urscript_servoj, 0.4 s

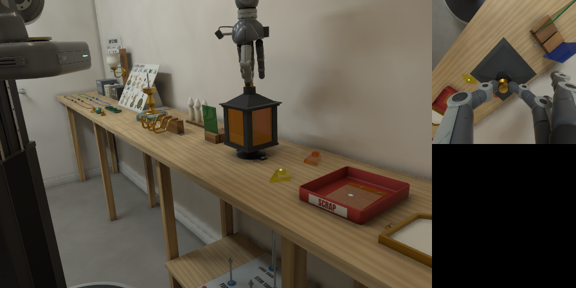R joints -30 43 -10 88 -6 58 -78, 627 239 262, 0 1 -100, 20 98 0, 16, tips 0 -22 175, 30 102 174, 0 17 177, -30 98 175. Torso joints 922. Base. Camera 565 -871 382, -5 96 -29, 100 3 -6
servoj([-0.5158, 0.7511, -0.1708, 1.5366, -0.1106, 1.0143, -1.3558])
rq_move(228)
set_thumb([0.000, -0.022, 0.175])
set_index([0.030, 0.102, 0.174])
set_middle([0.000, 0.017, 0.177])
set_ring([-0.030, 0.098, 0.175])
set_torso([0.922])
set_base([0.000, 0.000, 0.0000])

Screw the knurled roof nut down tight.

servoj([-0.6819, 0.7817, -0.4078, 1.5402, 0.0859, 1.0416, -0.5689])
rq_move(253)
set_thumb([0.000, 0.003, 0.163])
set_index([0.030, 0.099, 0.175])
set_middle([0.000, -0.020, 0.156])
set_ring([-0.030, 0.094, 0.177])
set_base([0.000, 0.000, 0.0001])
